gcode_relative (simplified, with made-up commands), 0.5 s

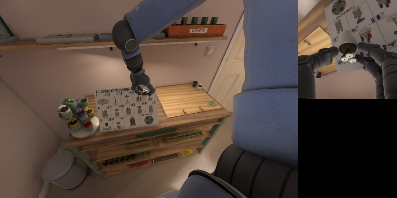R 622 -241 271, 26 -29 -92, 77 64 1, 36, tips 0 -31 177, 15 31 179, -15 26 178. Base. Head -25 39. Camera 133 -40 648, 70 -33 -63, -42 -91 0

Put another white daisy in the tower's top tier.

G91 G1 X28.6 Y107.0 Z21.8 A-0.1 B0.0 C-1.2 S22.9
M100 (thumb) 0.0 0.0 -0.8
M100 (index) 0.0 -1.2 -0.1
M100 (middle) 0.0 -0.1 -0.2
